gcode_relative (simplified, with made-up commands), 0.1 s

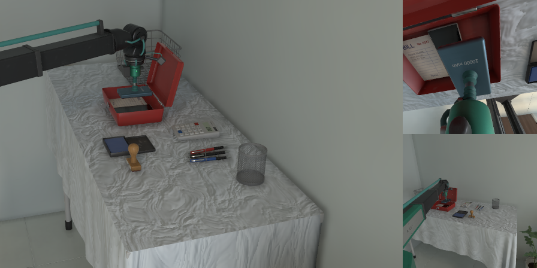R 434 882 105, 0 0 -100, 70 -71 0, 0. Camera 1355 -732 815, -35 84 -43, 92 40 4

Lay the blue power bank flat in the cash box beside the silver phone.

G91 G1 X0.6 Y-0.5 Z-2.0
